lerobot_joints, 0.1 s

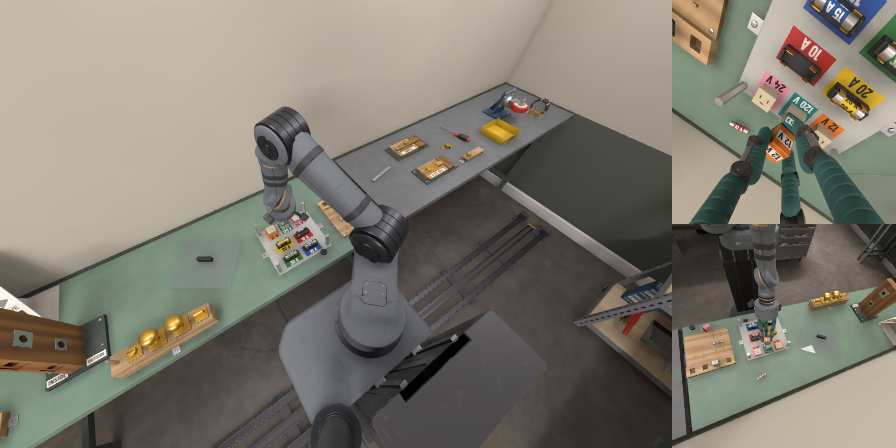R joints 43 -65 51 119 -130 20 63, 595 -16 104, 41 -10 -91, -88 20 -42, 32. Torso joints 870. Base. Camera -1 129 885, 47 -32 -82, -56 -83 0
{"j1.pos": 42.6, "j2.pos": -64.6, "j3.pos": 50.8, "j4.pos": 118.8, "j5.pos": -130.0, "j6.pos": 20.4, "j7.pos": 63.0, "grip.pos": 25, "t1.pos": 870.3, "forward.pos": 0.0, "left.pos": 0.0, "turn_left.pos": 0.0}

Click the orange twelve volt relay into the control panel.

{"j1.pos": 41.5, "j2.pos": -66.4, "j3.pos": 53.3, "j4.pos": 114.0, "j5.pos": -132.4, "j6.pos": 17.3, "j7.pos": 61.7, "grip.pos": 0, "t1.pos": 870.3, "forward.pos": 0.0, "left.pos": 0.0, "turn_left.pos": 0.0}
